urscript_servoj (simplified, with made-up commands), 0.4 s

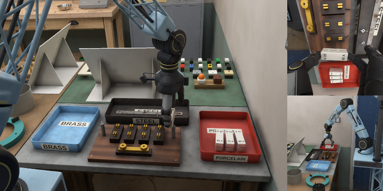R joints 29 29 -6 110 5 42 -36, 569 -339 116, 0 1 -100, 100 -4 0, 77, tips 0 -54 176, 30 97 175, 0 46 178, -30 97 175. Torso joints 469. Camera -278 -450 686, 84 20 -50, 20 -98 -6
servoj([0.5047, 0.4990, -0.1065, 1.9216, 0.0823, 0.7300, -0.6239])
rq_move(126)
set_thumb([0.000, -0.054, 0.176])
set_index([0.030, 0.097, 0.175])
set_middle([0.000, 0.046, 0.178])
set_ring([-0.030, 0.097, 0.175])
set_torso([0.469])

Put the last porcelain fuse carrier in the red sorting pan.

servoj([0.6389, 0.6267, -0.1227, 1.7118, 0.1033, 0.8041, -0.7114])
rq_move(151)
set_thumb([0.000, -0.028, 0.172])
set_index([0.030, 0.094, 0.176])
set_middle([0.000, 0.006, 0.167])
set_ring([-0.030, 0.094, 0.176])
